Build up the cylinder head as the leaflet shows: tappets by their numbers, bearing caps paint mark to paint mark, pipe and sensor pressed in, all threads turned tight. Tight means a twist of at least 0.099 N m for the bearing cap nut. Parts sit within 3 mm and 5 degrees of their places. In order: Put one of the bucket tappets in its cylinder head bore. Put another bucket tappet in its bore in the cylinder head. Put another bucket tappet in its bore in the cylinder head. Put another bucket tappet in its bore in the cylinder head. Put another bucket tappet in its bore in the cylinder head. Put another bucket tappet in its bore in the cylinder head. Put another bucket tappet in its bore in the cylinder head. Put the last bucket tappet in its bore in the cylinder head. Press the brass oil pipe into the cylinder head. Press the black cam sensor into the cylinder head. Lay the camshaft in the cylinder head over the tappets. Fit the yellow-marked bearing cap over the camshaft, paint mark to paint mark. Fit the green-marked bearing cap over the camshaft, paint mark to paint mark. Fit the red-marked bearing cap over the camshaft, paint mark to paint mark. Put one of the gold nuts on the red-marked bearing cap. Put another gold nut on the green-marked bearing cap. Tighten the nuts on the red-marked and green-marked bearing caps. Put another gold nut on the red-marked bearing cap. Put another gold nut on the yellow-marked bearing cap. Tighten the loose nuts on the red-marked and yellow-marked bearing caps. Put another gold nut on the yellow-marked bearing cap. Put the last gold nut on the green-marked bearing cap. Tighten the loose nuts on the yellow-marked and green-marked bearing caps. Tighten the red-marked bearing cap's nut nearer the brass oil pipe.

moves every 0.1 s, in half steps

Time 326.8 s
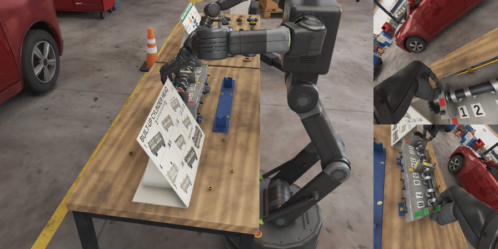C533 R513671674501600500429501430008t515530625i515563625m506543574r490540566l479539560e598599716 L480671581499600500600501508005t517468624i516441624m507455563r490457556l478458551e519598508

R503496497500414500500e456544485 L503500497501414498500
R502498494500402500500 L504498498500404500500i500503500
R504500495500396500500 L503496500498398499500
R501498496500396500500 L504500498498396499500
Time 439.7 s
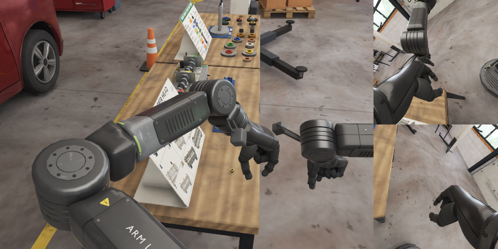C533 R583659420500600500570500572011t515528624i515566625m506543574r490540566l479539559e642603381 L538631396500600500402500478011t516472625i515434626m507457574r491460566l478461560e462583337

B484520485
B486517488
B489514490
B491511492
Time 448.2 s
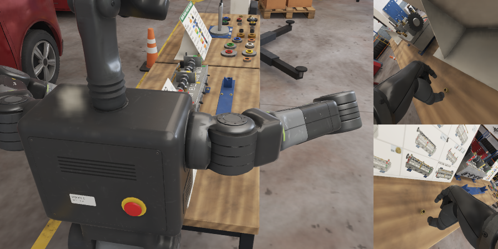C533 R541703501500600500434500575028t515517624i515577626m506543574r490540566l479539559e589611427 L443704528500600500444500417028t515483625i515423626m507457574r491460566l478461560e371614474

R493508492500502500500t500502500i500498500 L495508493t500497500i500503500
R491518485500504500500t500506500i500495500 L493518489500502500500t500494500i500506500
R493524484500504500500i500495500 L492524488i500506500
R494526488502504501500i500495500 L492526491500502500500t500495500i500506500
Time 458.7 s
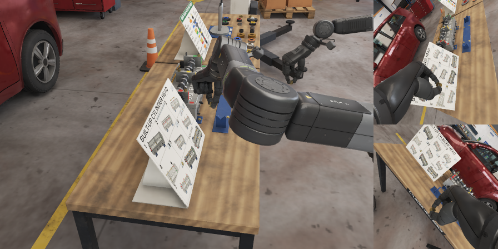C533 R601657569500600500402500481002t516533624i517555626m506545563r490543556l478542551e700594557 L517631479500600500545500411002t515466624i516444625m507455563r490457556l478458551e532577376

B542438528
Rt503514496i501486495 B543438528
B543438528
B542438528
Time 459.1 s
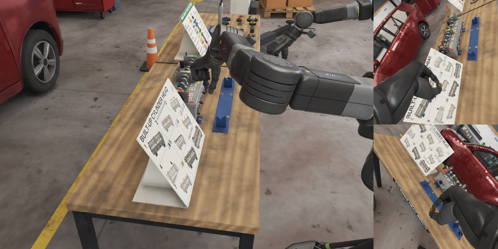C533 R592657598500600500404500472002t517533624i516556626m506545563r490543556l478542551e691594594 L516631501500600500552500415002t515466624i516444625m507455563r490457556l478458551e539577399

B542438528
B542439528
B542439528
Rt500513496i503485494 B541440527
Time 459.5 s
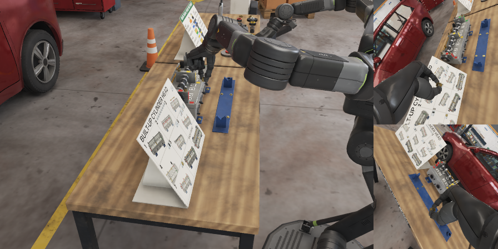C533 R580657625500600500407500464002t518533624i516556626m506545563r490543556l478542551e679594630 L513631522500600500559500419002t515466624i516444625m507455563r490457556l478458551e545577423

B541440526
B540442526
B539443526
B538444525
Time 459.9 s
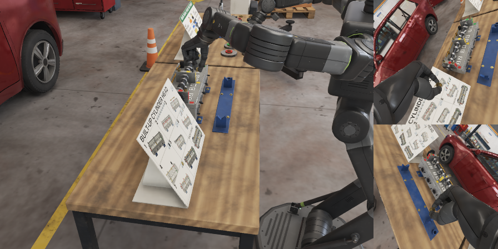C533 R567657650500600500410500457002t517533624i517555626m506545563r490543556l478542551e665594663 L508631542500600500565500424002t515466624i516444625m507455563r490457556l478458551e548577446

B537446524
B535448524
B534449523
B533451522
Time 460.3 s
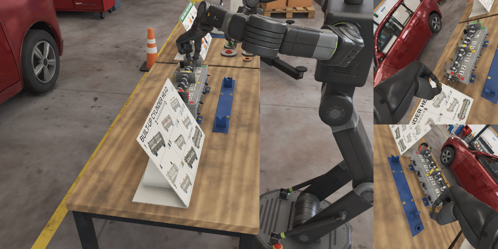C533 R553657671500600500413500451002t517533624i517555626m506545563r490543556l478542551e650594691 L502631560500600500571500429002t515466624i516444625m507455563r490457556l478458551e549577466

B532453521
B530455520
B529458519
B527460518
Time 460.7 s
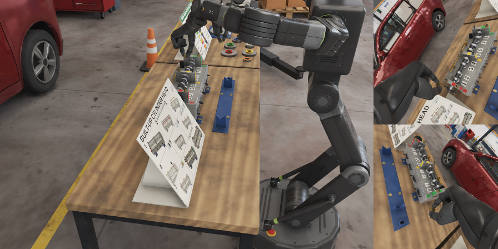C533 R542657687500600500416500446002t517533624i517555626m506545563r490543556l478542551e636594715 L497631573500600500574500433002t515466624i516444625m507455563r490457556l478458551e549577484

B526462517
B524465516
B522468515
B519470514
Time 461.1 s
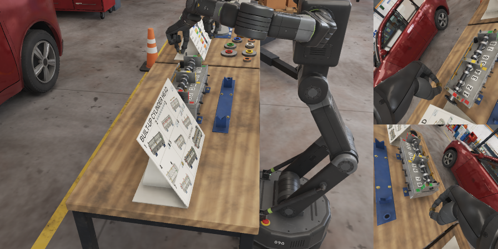C533 R530657701500600500419500442002t517533624i517555626m506545563r490543556l478542551e623594733 L491631585500600500578500437002t515466624i516444625m507455563r490457556l478458551e548577498

B517473512
Rt500513496 B516476510
B515479509
B512482508
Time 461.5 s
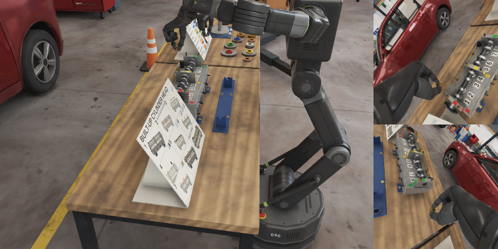C533 R523657709500600500421500439002t516533624i517555626m506545563r490543556l478542551e615594745 L488631591500600500580500440002t515466624i516444625m507455563r490457556l478458551e547577508

B510484507
B508487506
B506491505
B504494503
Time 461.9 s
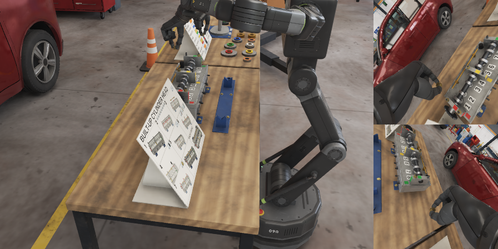C533 R519657714500600500422500438002t515533624i517555626m506545563r490543556l478542551e610594751 L486631596500600500581500441002t515466624i516444625m507455563r490457556l478458551e546577513

B502497501
hold
hold
hold
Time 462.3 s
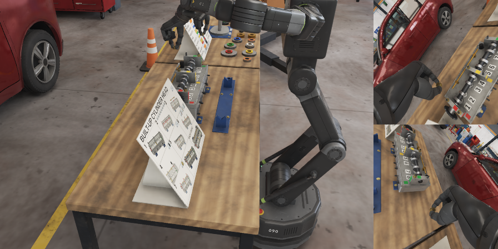C533 R518657714500600500422500438002t515533624i517555626m506545563r490543556l478542551e609594752 L486631595500600500581500441002t515466624i516444625m507455563r490457556l478458551e546577513

hold
R500498497 L503500503
R491498482500506500500 L512510514
R482498462500514500500 L521524528500498500500
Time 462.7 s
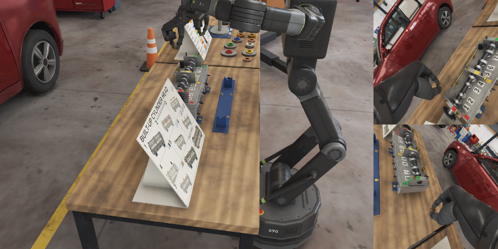C533 R517657711500600500420500440002t515533624i517555626m506545563r490543556l478542551e608594752 L487632598500600500581500441002t515466624i516444625m507455563r490457556l478458551e546578514

R471498441500520500500 L532540544500496500500
R459498426500526500500 L539552557500494500500
R454498417502530501500e431470470 L544560566500494500500
R454500414502532501500e425468463 L546562568502494501500
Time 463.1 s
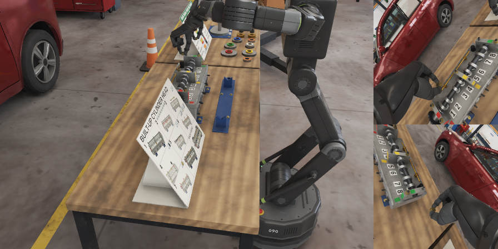C533 R508658696500600501410501457002t515533624i517555626m506545563r490543556l478542551e596590747 L495644611500600500583500445002t515466624i516444625m507455563r490457556l478458551e540579522

R455502415499532502500 L545562565502494501500
R457506416499532502500 L545560562500494500500e465516562
R461514425500532500500 L540562555500494500500
R466520440500526500500 L530558545502494501500
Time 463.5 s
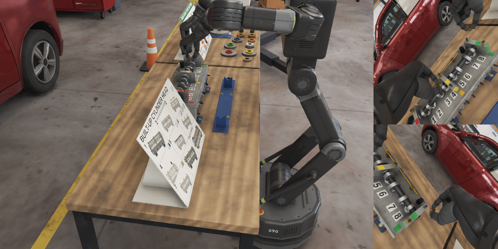C533 R499660679501600500402501478002t515533624i517555626m506545563r490543556l478542551e579587737 L503658623500600500586500449002t515466624i516444625m507455563r490457556l478458551e533583534

R482526465499516502500 L520550526
R496526486 L508536509
R504516498 L503518500
hold
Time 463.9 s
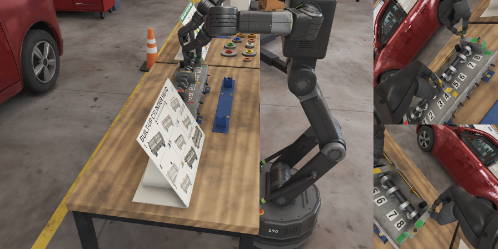C533 R497665676500600500401500483002t515533624i517555626m506545563r490543556l478542551e574590733 L505665626500600500586500449002t515466624i516444625m507455563r490457556l478458551e530589538

hold
L501498498
hold
hold
R497506503 L500506500
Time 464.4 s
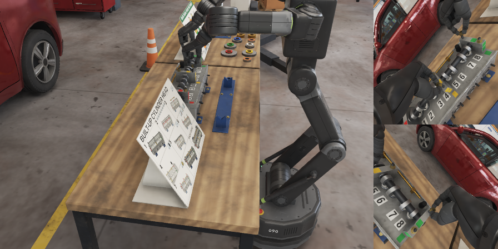C533 R497665676500600500401500483002t515533624i517555626m506545563r490543556l478542551e574591734 L505665626500600500586500449002t515466624i516444625m507455563r490457556l478458551e530589538

R495512506 L500514500
R496514505 L500514500
R499512502t502514496e495502496 L500510500
R501506498 L501504498
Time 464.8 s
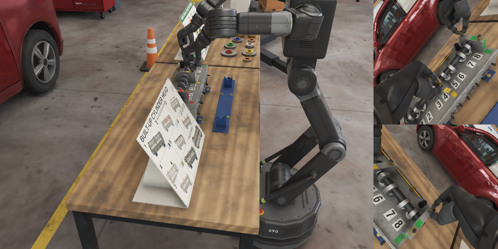C533 R496668677500600500402500483002t516532624i517555626m506545563r490543556l478542551e574592733 L504668626500600500586500449002t515466624i516444625m507455563r490457556l478458551e530591539

hold
hold
hold
R501502498t503517494i502484493 L501502498t503483494i503516494
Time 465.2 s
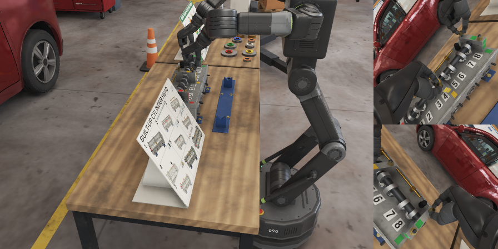C533 R496668677500600500401500483003t516532624i517555626m506545563r490543556l478542551e574592733 L504668626500600500586500449002t515466624i516444625m507455563r490457556l478458551e530591539

R501506498 L501506498
R501508498 L501508498t502483494
R501506498500506500500 L503508500500506500500i503517493
R503504500500538500500e489524494 L503504500500538500500e506484489
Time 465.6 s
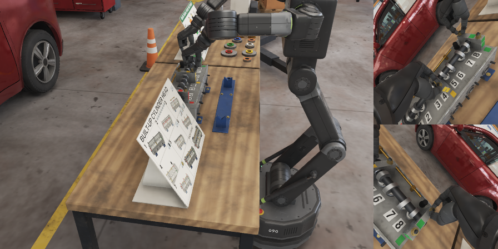C533 R496670677500600500401500488003t517532624i517554625m506545563r490543556l478542551e573593733 L504670626500600500584500445001t515466624i518444626m507455563r490457556l478458551e529593539

R503500500500570500500 L503500500498570499500
R503498500500572500500 L503498500500572500500e509456492
R504498498500558500500 L504498498502558501500
R504498498501548498500 L504498498500548500500
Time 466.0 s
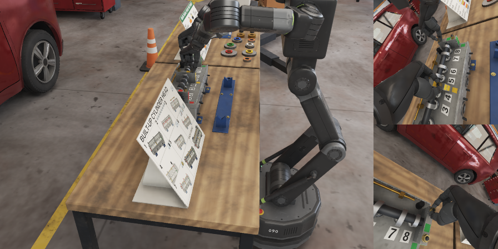C533 R496670677500600499405500530002t516532624i517555625m506545563r490543556l478542551e569597729 L504670626500600500553500415001t515465624i518443626m507455563r490457556l478458551e531585537

R504498498501546498500 L503498500500544500500e501490506
R506498499502546501500 L503498500500544500500e498530486
R504498498502548501500 L503498500500548500500t504483494e497574472
R504498498501552498500 L503496500500552500500e497594475
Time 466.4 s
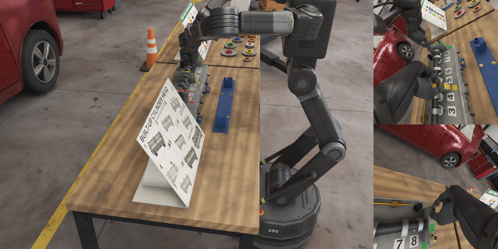C533 R496670678499600500424499565002t516533624i517555626m506545563r490543556l478542551e563598722 L504670626500600500517500401001t516466624i518443626m507455563r490457556l478458551e531590535

R504498498501554498500 L506496499501556498500e499592489
R504498498500566500500 L506498499500566500500e498584506
R504498498498584499500e460514435 L504498498500584500500
R504498498498596499500 L506498499500598500500
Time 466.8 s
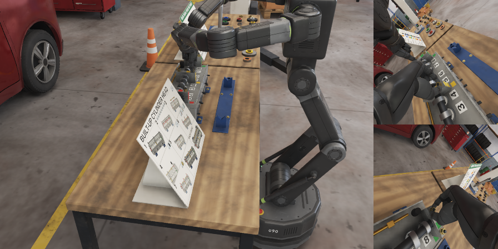C533 R497670678500600500469500595002t516533624i517555626m506545563r490543556l478542551e557600712 L505670627500600500464500407001t516465624i518443626m507455563r490457556l478458551e530607537

R503498497500600500500e465520426 L504498498502602501500
R503498497501592498500 L504498498500592500500
R504498495500576500500 L504498498499578502500
R504498495500550500500 L504496498497552500500
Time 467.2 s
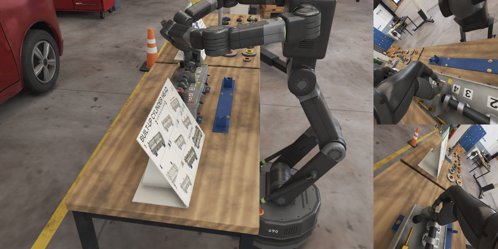C533 R497670678500600500529500596002t515533624i517556626m506545563r490543556l478542551e551605700 L505670627500600501416501446001t516465624i518443626m507455563r490457556l478458551e527611553

R503498497500524500500 L504496498497524500500
R503498497
hold
hold
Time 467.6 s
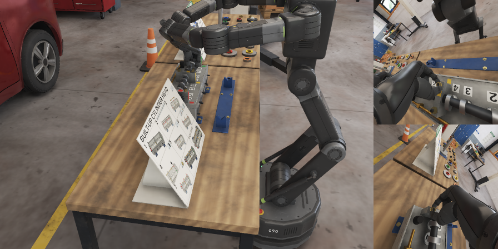C533 R497670678500600501535499594002t515533624i517556626m506545563r490543556l478542551e550606697 L505670627500600500413500451001t516465624i518443626m507455563r490457556l478458551e526611557

R503498497498496499500t502508498i501491497 L503498497500498500500t502492498i500509497
R503498497498488499500t499500500i500500501 L503498497502488501500t501500500i500501500
R501498498499452502500t500499500i500501500 L503498497500452503500t500501500i500499500e504496454
R501498498499414502500t500498500i500501499 L501498496499416502500t500501500i500498500
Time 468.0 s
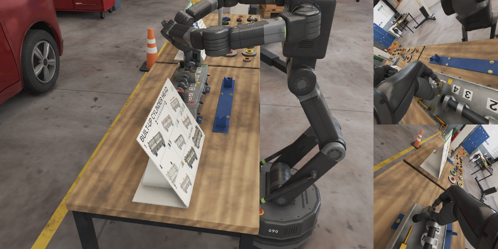C533 R497670677500600500511500599004t515532624i517559627m506545563r490543556l478542551e551605700 L505670627500600500427499432004t516467624i518441626m507455563r490457556l478458551e527611552

R503498500500396500500t500497500i500501499e527468565 L500498497500398500500t500501500i500498500e516486410
R501498498500396500500t500497500i500501499 L501498498503396500500t500502500i500498500
R500496500500408500500t500499500 L500496500502406501500i500498499e517464434
R502496501500420500500t500501500 L500496500502418501500e510450462
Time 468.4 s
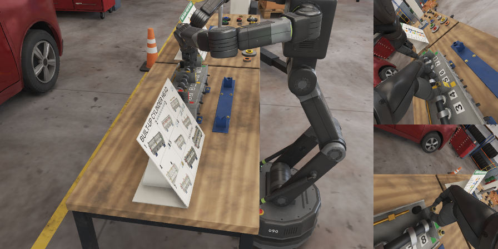C533 R497670677501600500442500582008t515530624i517560626m506545563r490543556l478542551e558599714 L505670626500600499489499401007t516469624i518438626m507455563r490457556l478458551e530606535

R502498501499426502500t500502500 L500496500502426501500t500500499
R502498501499434502500 L503498500502434501500t500499500i499499500m500501505r500502503l500500503
R502498501499438502500e533490542 L504500501501438498500t499500500i498499500m500501506r500503504l500501503e503472493
R502496501499438502500 L504496501501440498500m499500507r500502506l501502506
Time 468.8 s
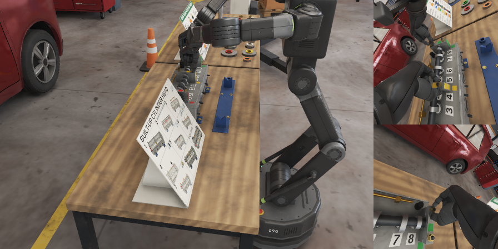C533 R497670677500600500410500544006t515531624i517560625m506545563r490543556l478542551e565596724 L505670626501600500537499407007t515469624i516437625m507456568r490460560l478459554e532596532

R503498500500434500500i500501500m500500502r500499501l500499501 L503496500500436500500m499500506
R503496500500428500500i500502500r500499502e522500523 L501496498499428502500i499500500m500500502l500500503e499548502
R502498501500424500500 L500498500502422501500m500500502r500500502l500500502
R499498502499428502500i499502500m500500502r500500502l501500502e527486524 L498498499502426501500m500500502r500500502
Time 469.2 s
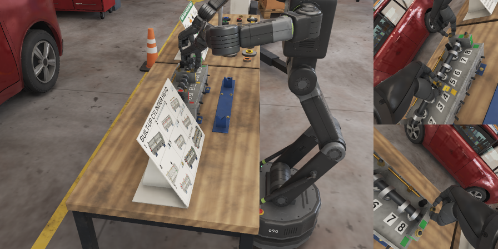C533 R497670677500600501400500492007t515531624i517562625m506545564r490542558l478541552e572595732 L505670626500600500578500438007t515469624i515437625m506456572r490460564l478460558e531603533

R502500501497436500500i499501500m500499505r500498503l501500503e514480511 L500498500500436500500r500500502
R503498500498440499500t500499500m500500504r501497504l501499503 L501498498500440500500m500500502r500500502l500500501
R500496500500442500500i499500500m500501504r500498504 L503498500499442502500
R500498500500444503500m500501504r500500502l500500502 L504500498499444502500e487512548
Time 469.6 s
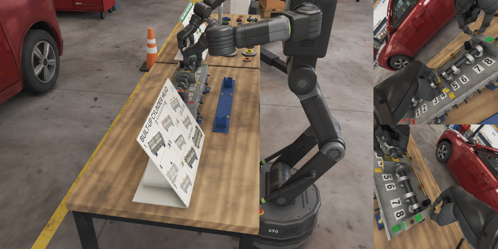C533 R497670677501600500413501450008t515531624i515563626m506545569r490539562l479540556e574592734 L505670626500600500597500477007t515469624i515437625m506457574r490460566l478460559e529606540

R501496498499446502500m500500502r500500502l500500502e507540508 L504500498500446500500
R503498497500446500500m500500502r500500502e501564506 L503498500498446499500e490508548
R503498497500438500500m500500502r500500502l500500502e497576497 L503498500498440499500
R500498500500426500500r500500502e488572483 L501498498500428500500
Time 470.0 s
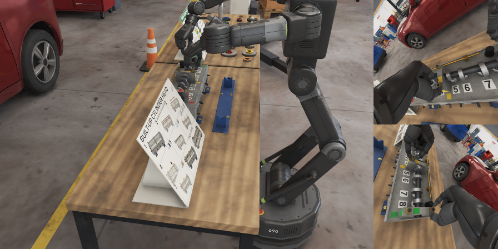C533 R497670677500600500443500418009t515530624i515563626m506544573r490540565l478540558e575603735 L505670626500600500598500521007t515469624i515437625m506457574r490460566l478460559e527608551

R503502500500416500500 L503504497498418499500e495514573
R503498497500404500500m500499501r500501501l501499501 L503498500498410499500e495480583
R504498495502396501500l501499501 L504498498498402499500e497454590
R502496494502392501500 L503496497500396500500e502450587
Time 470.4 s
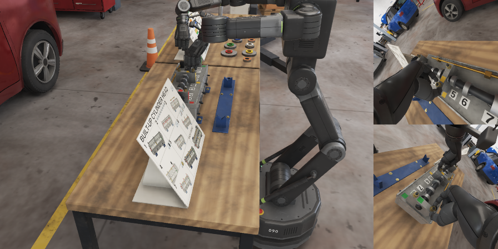C533 R497670677500600500510500401008t515531624i515563626m506544574r490540566l479539559e565611724 L505670626500600500562500578007t515469624i515437625m506457574r490460566l478460559e526605568

R504498495502394501500 L503498497500396500500e508454576
R504496495502406501500 L503494497500408500500e510462564
R503498497503428500500 L501496498500430500500e509476543
R503496500503458500500 L501496498500460500500
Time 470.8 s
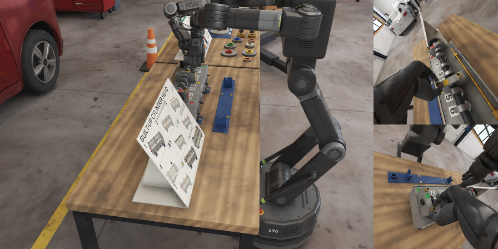C533 R497670676500600498566498425008t515531624i515563626m506543574r490540566l479539559e553611703 L505670626500600500506500600007t515469624i515437625m506457574r490460566l478460559e527598581

R503494500504484501500 L503496500500486500500
R504496501504496501500 L504498498
hold
Rt499501501i500497500 Lt500498500i500502500
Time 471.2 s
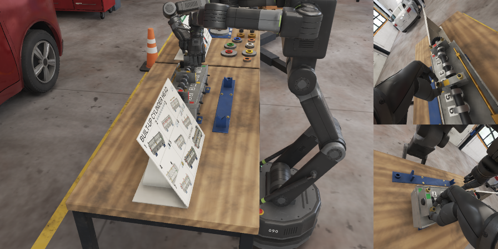C533 R497670677500600499568500427008t515530624i515563626m506543574r490540566l479539559e552611700 L505670626500600500504500600007t515469624i515437625m506457574r490460566l478460559e528598582

R501498498503492500500t500503501i501495500 Lt500496500i500504500
R501498498500484500500t500504500i501494500 Lt500496500i500505500
R503498497500488500500t500506500i501494500 L501498498500502500500t500496500i500505500
R504498498t500506500i500500499 Lt500501500i500505500
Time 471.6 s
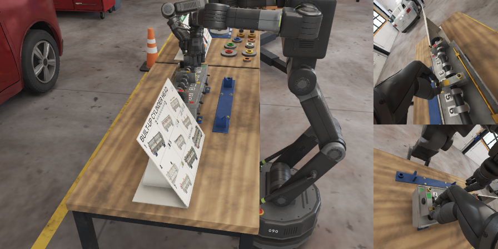C533 R497670677500600500574500432002t515534625i516559626m506543574r490540566l479539559e551611696 L505670626500600500504500600003t515466625i516441626m506456574r490460566l478460559e528598582

R506498499502504501500t500502499i500495498 L501498498500504500500t501497499i501503499
R503498500500510500500t501508496i502489496m500500499r500500499l500500499 L501498498500510500500t501490497i501509497m500500498r500500498l501500498
R503500500500544500500t502515494i503483494m500500497r500500497l500500497 L501498498500544500500t502483494i503514494m500500497r500500497e499478489
R501498498500584500500t502517494i503481493 L500498497502580501500t502483494i503516493m500500497r500500497l501500497
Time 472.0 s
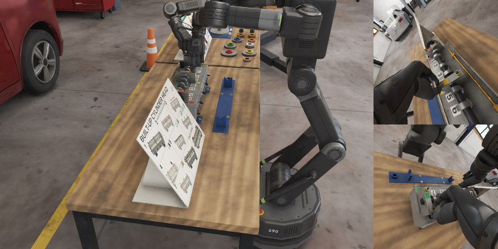C533 R497670677500600501556500417001t515535624i516558625m506544572r490540564l479539557e553611702 L505670626500600500527500596001t515466624i516443625m506456572r490460564l479460558e527596581

R503496503499606502500m500500497r500500497l501500497e565504627 L500498500502600501500t502483494m500500497r500500497
R502496501499610502500m500500497r500500497l501501498 L500498500500604500500m500500497r500500497l500500498
R502496501499608502500m500500497l501501498 L498496499500602500500m500500497r500500497l500500498
R500496500499606502500m500500497r500500497l500500498e567484580 L500498497500600500500i503516494m500500497r500500497l500500498e495490429
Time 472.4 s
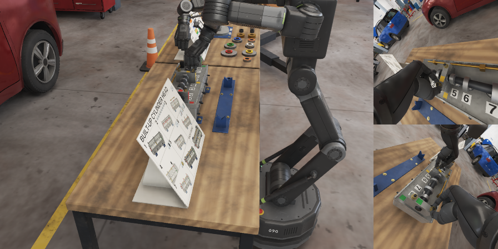C533 R497670677500600501481501402000t514535624i516558625m507544568r490540561l479540555e567611726 L505670626500600500586500551001t515465624i516443625m506456568r490460560l479460555e526589569

R501496498497596500500e547458556 L501496498502588501500
R501496498499584502500t503516494m500500497r500501497l500500498e531428535 L501496498502578501500m500500497r500499497l500499498
R501496498499576502500e511410512 L500498500502570501500
R503496500499566502500t504517494i503483494m500500497l500501498e501408496 L500498500500562500500m500500497l500499498
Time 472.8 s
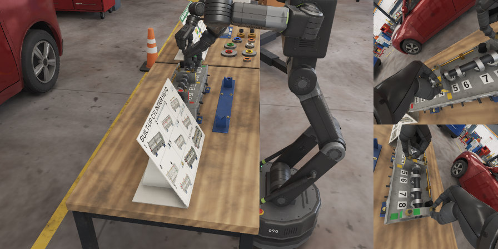C533 R496670677500600500428500430001t514534624i516556625m507544565r491541558l479540552e574597734 L505670626500600500600500496001t514465624i517443625m507456565r490459557l479459552e527586556

R503498500499556502500i503484494r499501498 L501498498500552500500
R503496500500550500500 L501496498501548498500m500499498r499499499l500499499
R503498500498548499500m500501499r499501499l500501499 L500498500501546498500
R504498498498554499500 L500498500502550501500e508492465
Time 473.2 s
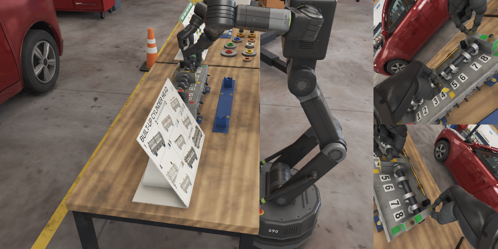C533 R497670677500600500410500457001t514535624i517557626m507544564r490542556l478541551e573585731 L505670626500600500594499465001t514465624i517443625m507455563r490458556l478458551e529586546

R504498498501562498500 L503496500502558501500t503483494r500498499
R503498500500566500500 L503498500500562500500
R503498500500564500500 L503498500501560498500e510478485
R501496498500552500500 L503498500501548498500
